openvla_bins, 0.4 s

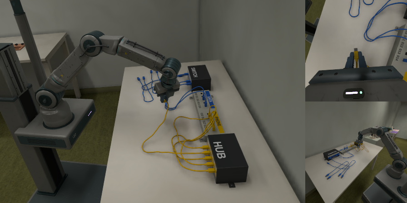R 57 -11 1288, -10 58 81, 91 -28 31, 13. Base. Camera 816, -8 -84 -54

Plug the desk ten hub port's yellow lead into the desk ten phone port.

178 111 114 66 96 62 1 128 128 128
